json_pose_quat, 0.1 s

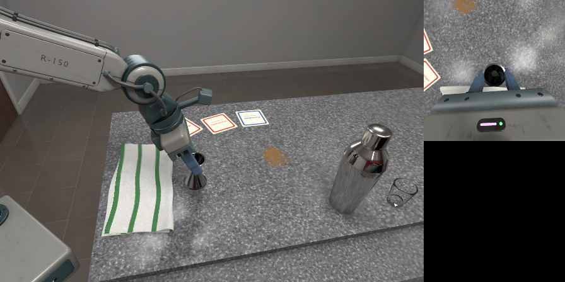R 353 462 105, 28 29 -92, 72 -70 0, 42. Camera 618 110 518, -41 66 -63, 83 55 3
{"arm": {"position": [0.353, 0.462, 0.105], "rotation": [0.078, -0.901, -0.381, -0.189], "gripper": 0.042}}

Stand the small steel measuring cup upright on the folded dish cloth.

{"arm": {"position": [0.302, 0.444, 0.105], "rotation": [0.077, -0.902, -0.382, -0.187], "gripper": 0.032}}
